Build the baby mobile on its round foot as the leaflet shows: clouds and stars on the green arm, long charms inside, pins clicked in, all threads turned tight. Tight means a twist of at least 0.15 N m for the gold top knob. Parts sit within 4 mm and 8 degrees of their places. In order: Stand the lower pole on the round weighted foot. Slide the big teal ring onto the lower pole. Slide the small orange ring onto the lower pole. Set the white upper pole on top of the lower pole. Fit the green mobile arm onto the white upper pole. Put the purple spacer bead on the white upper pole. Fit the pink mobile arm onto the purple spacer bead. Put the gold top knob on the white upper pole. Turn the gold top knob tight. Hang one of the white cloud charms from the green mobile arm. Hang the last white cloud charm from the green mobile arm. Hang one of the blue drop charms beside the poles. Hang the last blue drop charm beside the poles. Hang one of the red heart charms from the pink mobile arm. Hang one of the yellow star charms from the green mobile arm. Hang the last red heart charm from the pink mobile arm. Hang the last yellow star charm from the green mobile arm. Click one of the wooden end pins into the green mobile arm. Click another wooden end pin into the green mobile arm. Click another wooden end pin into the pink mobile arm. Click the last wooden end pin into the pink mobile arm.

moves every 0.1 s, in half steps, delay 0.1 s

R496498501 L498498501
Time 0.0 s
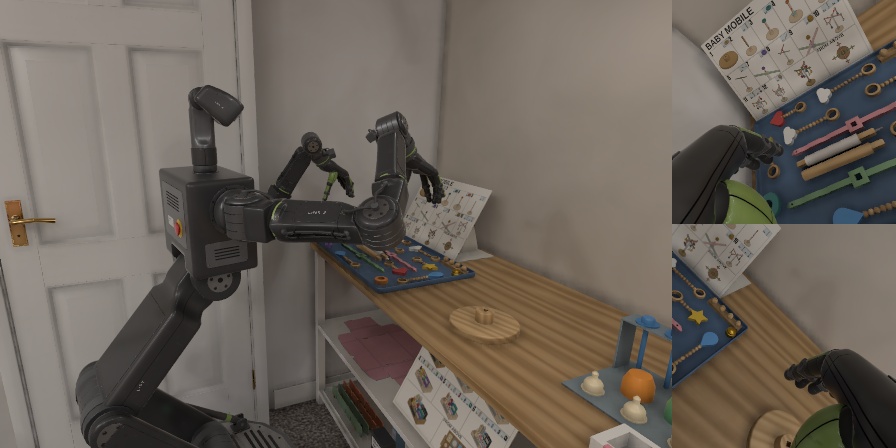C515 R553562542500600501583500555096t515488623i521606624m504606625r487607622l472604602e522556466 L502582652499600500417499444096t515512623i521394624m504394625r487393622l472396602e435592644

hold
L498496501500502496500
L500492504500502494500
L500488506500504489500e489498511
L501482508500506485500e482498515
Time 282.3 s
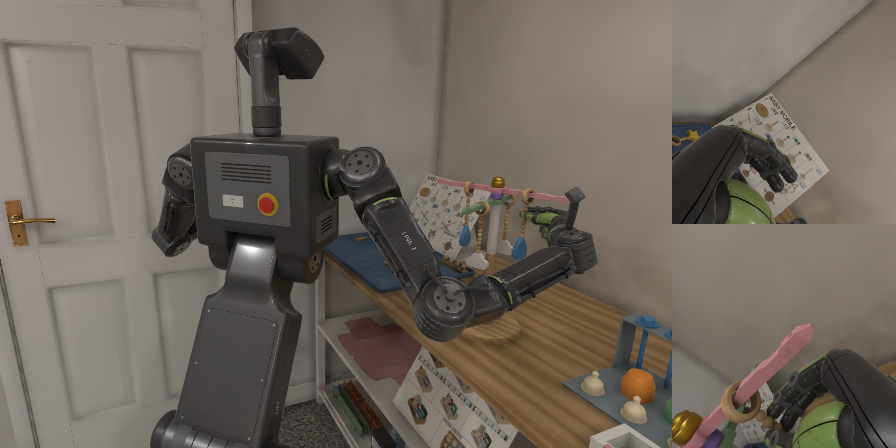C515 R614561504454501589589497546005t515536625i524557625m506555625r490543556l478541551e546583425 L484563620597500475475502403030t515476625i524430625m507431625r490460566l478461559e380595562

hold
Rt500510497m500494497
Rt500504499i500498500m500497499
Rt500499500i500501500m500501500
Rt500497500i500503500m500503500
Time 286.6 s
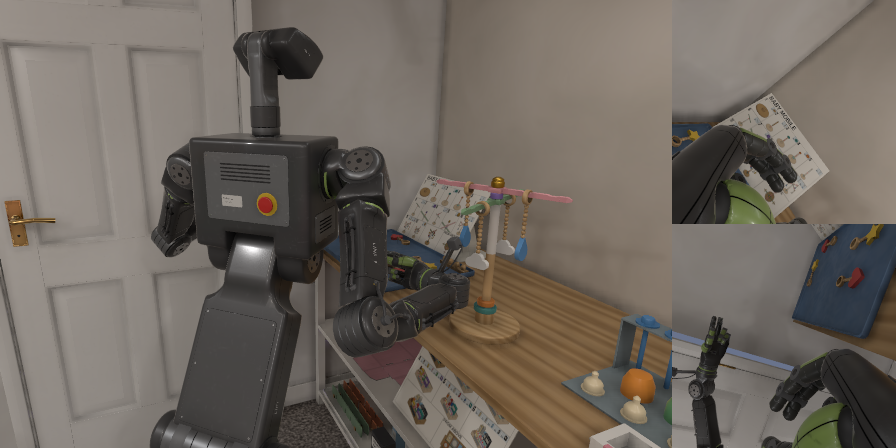C515 R525593519406483531526528592021t515529625i524565625m506565625r490540566l479539559e513591424 L484563620597500475475502403030t515476625i524430625m507431625r490460566l478461559e380595562

R445524612480486471500e578542557
R458526617479490468500e592546580
R477526621476494462500e596544602
R491528624475498458500e592540625
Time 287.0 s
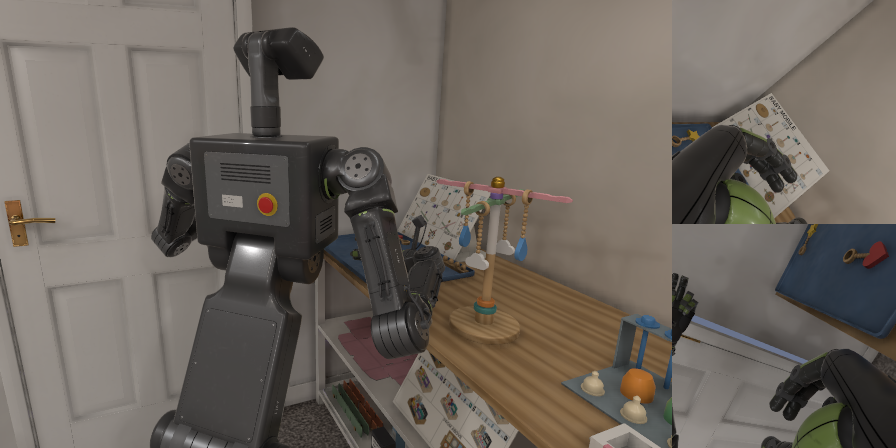C515 R514600543402507521522537590021t515529625i524565625m506565625r490540566l479539559e530600436 L484563620597500475475502403030t515476625i524430625m507431625r490460566l478461559e380595562

R508528624475504454500e581530640
R522526622476508449500e567518648
R536522619474514446500e553504651
R545518614474518444500e539492650
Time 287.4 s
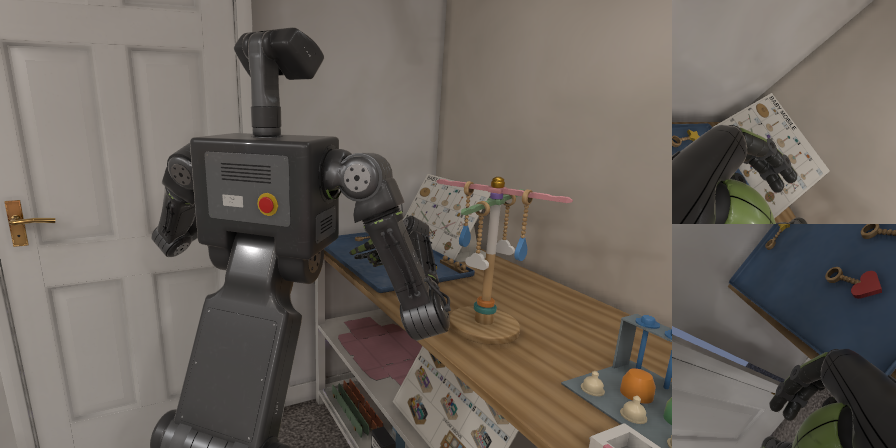C515 R517608569412543518538543582021t515529625i524565625m506565625r490540566l479539559e547607465 L484563621597500475475502403030t515476625i524430625m507431625r490460566l478461559e380595562

R550516611476520443500
R556516609476520443500
R559516606475522441500
R562514603475524441500
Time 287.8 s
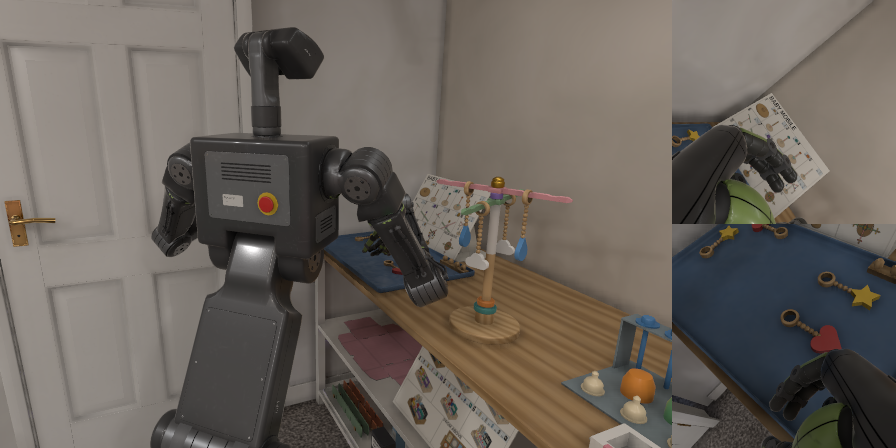C515 R530614594440578516565537566021t515529625i524565625m506565625r490540566l479539559e553603497 L484563621597500475475502403030t515476625i524430625m507431625r490460566l478461559e380595562

R565512599477526442500
R566512597477526442500
R560516586479524446500
R551524575482522453500
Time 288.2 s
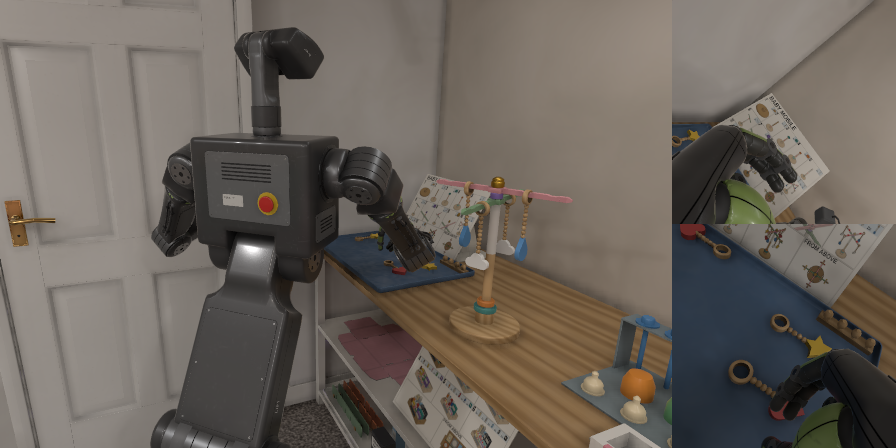C515 R545618615479598507587515547021t515529625i524565625m506565625r490540566l479539559e551591524 L484563621597500475475502403030t515476625i524430625m507431625r490460566l478461559e380595562

R539536556489516466500
R519550527495506481500
R506550504
R501528497502500499500
